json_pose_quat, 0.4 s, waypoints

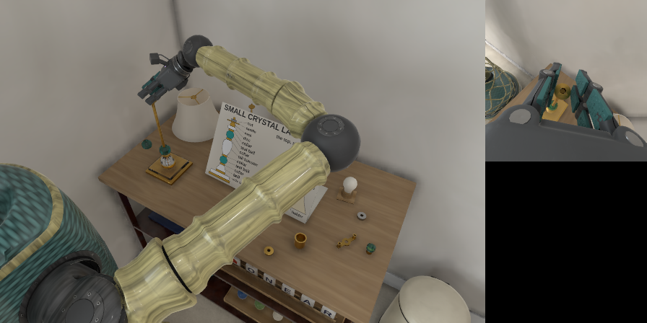R 625 206 346, -32 69 -64, 91 42 0, 28. Base. Camera 30 -544 943, 58 40 -71, 54 -84 -3
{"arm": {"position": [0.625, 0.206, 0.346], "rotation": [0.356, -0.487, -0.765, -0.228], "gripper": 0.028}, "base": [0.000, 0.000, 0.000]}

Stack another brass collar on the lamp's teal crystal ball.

{"arm": {"position": [0.624, 0.206, 0.205], "rotation": [0.355, -0.487, -0.765, -0.227], "gripper": 0.018}}
